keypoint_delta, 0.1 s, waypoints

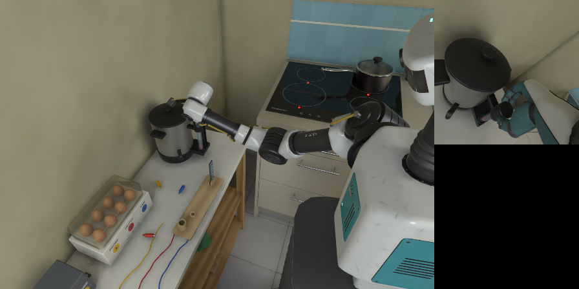R -127 729 912, 0 100 -2, -23 2 97, 29, tips 15 26 124, 24 69 125, 6 70 125, -10 41 57, -22 41 51. Base. Camera 945, -4 69 72, 100 6 0

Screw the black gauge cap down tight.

R500500499480500517518499485t501514497i498494499m500491498r499501499l500501500 B500501500
